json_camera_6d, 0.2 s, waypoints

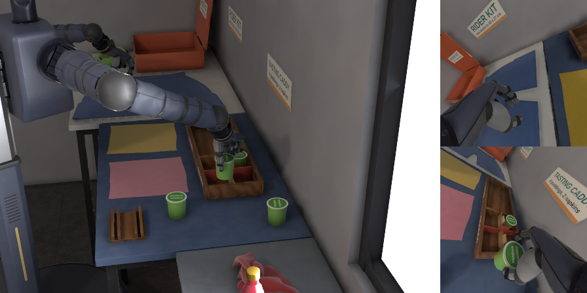R 15 45 1759, 3 88 48, 34 -46 82, 48, tips 15 15 124, 24 78 125, 6 78 125, -10 42 56, -22 42 51. L -385 -278 2358, 1 90 44, -77 29 -57, 22, tips 15 -28 124, 24 -66 125, 7 -65 125, -10 -40 66, -22 -39 59. Base. Camera 960, -1 -90 -44
{"right": {"position": [0.015, 0.045, 1.759], "rotation": [-0.940, -0.140, 0.310, 0.339, -0.457, 0.822], "gripper": 0.048, "thumb": [0.015, 0.015, 0.124], "index": [0.024, 0.078, 0.125], "middle": [0.006, 0.078, 0.125], "ring": [-0.010, 0.042, 0.056], "little": [-0.022, 0.042, 0.051]}, "left": {"position": [-0.385, -0.278, 2.358], "rotation": [0.639, 0.330, -0.694, -0.769, 0.292, -0.569], "gripper": 0.022, "thumb": [0.015, -0.028, 0.124], "index": [0.024, -0.066, 0.125], "middle": [0.007, -0.065, 0.125], "ring": [-0.010, -0.040, 0.066], "little": [-0.022, -0.039, 0.059]}, "base": [0.000, 0.000, 0.000]}

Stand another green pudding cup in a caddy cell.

{"right": {"position": [-0.005, 0.001, 1.849], "rotation": [-0.940, -0.138, 0.313, 0.341, -0.467, 0.816], "gripper": 0.033, "thumb": [0.016, 0.030, 0.122], "index": [0.023, 0.070, 0.124], "middle": [0.006, 0.071, 0.124], "ring": [-0.011, 0.042, 0.056], "little": [-0.022, 0.042, 0.050]}, "left": {"position": [-0.386, -0.277, 2.357], "rotation": [0.644, 0.333, -0.689, -0.765, 0.290, -0.575], "gripper": 0.022, "thumb": [0.015, -0.028, 0.124], "index": [0.024, -0.066, 0.125], "middle": [0.007, -0.065, 0.125], "ring": [-0.010, -0.041, 0.064], "little": [-0.021, -0.039, 0.059]}, "base": [0.000, 0.000, 0.000]}
